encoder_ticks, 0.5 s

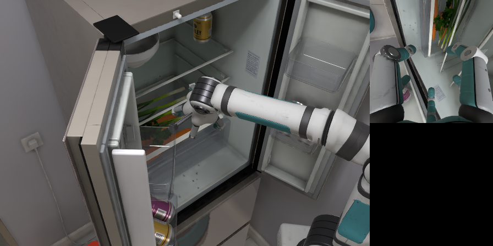R joints 23 -10 107 -32 65 86, 440 -294 1448, 11 -58 -81, -20 -81 55, 108, tips 0 -63 147, 58 -19 147, 36 50 147, -36 50 147, -58 -19 147. Torso joints 840. Camera 379 503 2224, 9 -69 -72, -99 -13 0
2312,1931,3268,1679,2784,3025,108,0,-63,147,58,-19,147,36,50,147,-36,50,147,-58,-19,147,840

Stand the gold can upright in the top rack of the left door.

2345,1969,3220,1634,2770,2776,109,0,-63,147,58,-19,147,36,50,147,-36,50,147,-58,-19,147,840
